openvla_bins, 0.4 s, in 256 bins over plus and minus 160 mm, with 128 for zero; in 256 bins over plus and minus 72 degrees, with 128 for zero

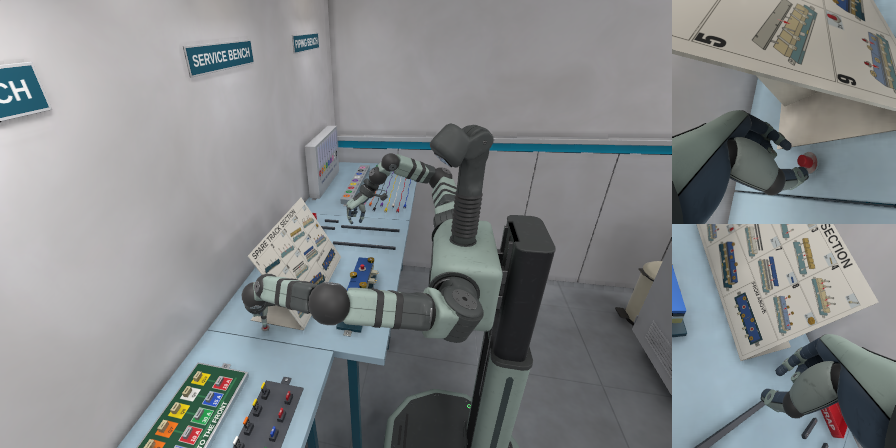R 80 -12 1456, 6 88 48, -98 15 -15, 12, tips 13 22 104, 13 56 105, 6 36 62, -8 34 56. L -229 303 1144, 6 88 47, 34 43 -84, 15, tips 12 -20 104, 13 -59 105, 5 -36 62, -8 -34 56. Base. Camera 842, -6 -88 -48

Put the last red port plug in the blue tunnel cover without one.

128 128 128 128 128 128 37 128 128 128 128 128 128 128 128 128 128 128 128 129 142 135 129 129 129 48 128 128 128 128 128 128 128 128 128 128 128 128 128 128 128
